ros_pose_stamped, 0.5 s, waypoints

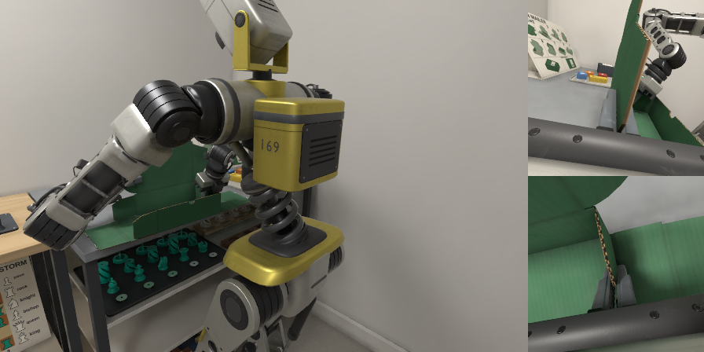R 399 -103 823, 47 -1 -88, -4 -100 -1, 6. L 471 101 924, -4 -99 11, -100 4 -1, 2. Base. Camera -428 494 1217, 65 -71 -29, -73 -68 3
right_pose: {position: {x: 0.3994, y: -0.1033, z: 0.8227}, orientation: {x: 0.970, y: -0.018, z: 0.243, w: 0.002}}
right_gripper: {position: 0.0059}
left_pose: {position: {x: 0.4705, y: 0.1009, z: 0.9245}, orientation: {x: 0.459, y: -0.484, z: 0.520, w: 0.534}}
left_gripper: {position: 0.0024}
base: {forward: 0.0000, left: 0.0000, turn_left: 0.000}

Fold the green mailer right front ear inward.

right_pose: {position: {x: 0.3998, y: -0.1050, z: 0.8155}, orientation: {x: 0.966, y: -0.021, z: 0.258, w: 0.005}}
right_gripper: {position: 0.0001}
left_pose: {position: {x: 0.4777, y: 0.0986, z: 0.9197}, orientation: {x: 0.505, y: -0.448, z: 0.477, w: 0.563}}
left_gripper: {position: 0.0005}
